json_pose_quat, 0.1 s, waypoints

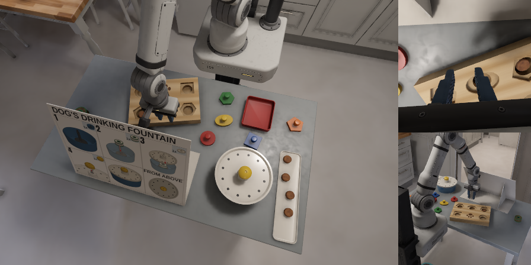R 455 -127 93, -1 0 -100, 4 -100 0, 30. Base. Camera 720 103 761, -34 -14 -93, -28 96 -5
{"arm": {"position": [0.455, -0.127, 0.093], "rotation": [0.001, 1.000, 0.020, -0.004], "gripper": 0.030}, "base": [0.000, 0.000, 0.000]}

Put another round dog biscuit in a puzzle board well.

{"arm": {"position": [0.469, -0.053, 0.110], "rotation": [0.000, 1.000, 0.016, -0.001]}}
